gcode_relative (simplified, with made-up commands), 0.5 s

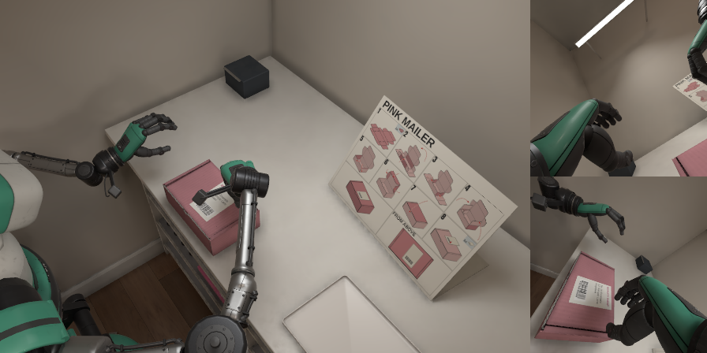R 577 -10 948, 9 12 -99, 28 95 14, 43, tips 15 18 124, 21 76 126, 4 76 126, -13 76 122, -27 78 109. L 538 244 969, 92 -5 -39, -39 2 -92, 56, tips 15 -11 124, 21 -82 126, 4 -82 125, -13 -83 122, -27 -86 109. Base. Camera 226 -646 1820, 38 55 -75, 80 -59 -2

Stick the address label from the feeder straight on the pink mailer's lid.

T1 G91 G1 X-20.0 Y-71.3 Z36.8 A7.7 B-1.3 C-8.7 S51.9
T1 M100 (thumb) -0.2 -4.9 0.0
T1 M100 (index) 0.0 4.1 -0.1
T1 M100 (middle) 0.0 4.0 -0.1
T1 M100 (ring) 0.1 4.0 0.0
T1 M100 (little) -0.5 5.2 0.1
T2 G91 G1 X1.9 Y11.8 Z20.5 A0.0 B0.0 C0.0 S66.5
T2 M100 (thumb) -0.6 5.7 0.1
T2 M100 (index) 0.0 -5.5 0.1
T2 M100 (middle) -0.1 -5.5 0.0
T2 M100 (ring) 0.0 -5.5 0.1
T2 M100 (little) 0.1 -3.6 -0.4
